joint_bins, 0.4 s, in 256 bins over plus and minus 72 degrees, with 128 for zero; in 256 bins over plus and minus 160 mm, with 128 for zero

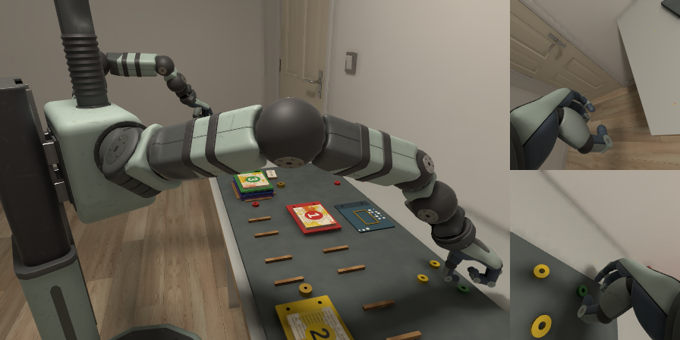R joints 136 60 10 72 35 -2 -34, 510 -621 35, 1 0 -100, 73 -68 1, 18, tips 14 18 90, 14 60 92, 5 37 63, -8 34 55. L joints 153 62 33 111 59 4 -39, 502 370 136, 0 0 -100, -99 -17 0, 17, tips 14 -19 90, 14 -60 91, 6 -36 63, -8 -34 56. Torso joints 628. Base. Camera -79 -769 469, 54 74 -39, 80 -60 -2

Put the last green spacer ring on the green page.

126 128 128 126 127 126 128 56 128 128 128 128 128 128 128 128 128 128 128 128 128 128 128 128 128 128 128 56 128 128 128 128 128 128 128 128 128 128 128 128 128 128 128 128
